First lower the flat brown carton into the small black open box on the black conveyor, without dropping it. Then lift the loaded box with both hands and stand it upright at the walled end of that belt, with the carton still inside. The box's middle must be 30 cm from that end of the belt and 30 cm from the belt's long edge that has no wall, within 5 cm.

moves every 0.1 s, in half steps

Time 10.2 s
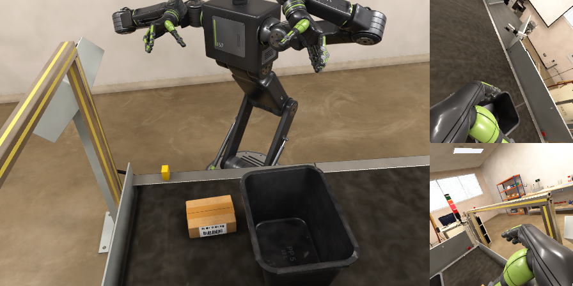C540 R450632536531544416413477456096t515488623i521606624m504606625r487607622l472604602e395643623 L550611465457535417413460528096t515512623i521394624m504394625r487393622l472396602e613620519

R500498504 L500498504t500499500i500501500m500501500r500501500l500501500
L499502503499502498500t500489501i500512501m500512500r500512500l500509505
L498510501500506496500t500488501i500514501r500512500l500508504
R499498503 L496524497500512491500t500486501i500513500m500512500r500512500
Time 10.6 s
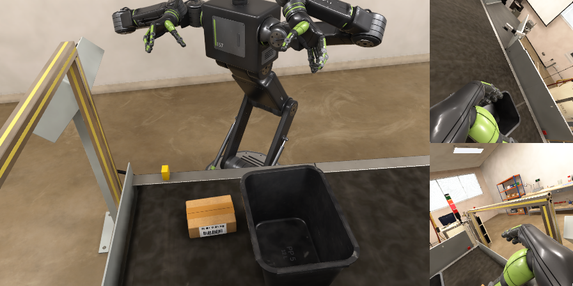C540 R450632537531544416413477456096t515488623i521606624m504606625r487607622l472604602e395643623 L550613465456536418413462530080t515501624i521408625m504405625r487405622l472405607e613622519

L495542494498520488500t500487500i500512500m500512500r500512500l501511503
L494556489499526485500t500488500i500512500m500512500r500512500l500513502
L493564486500528482500t500489500i500506500m500512500r500512500l500511501
L491568487499530480500t500496500i500505500m500505500r500505500
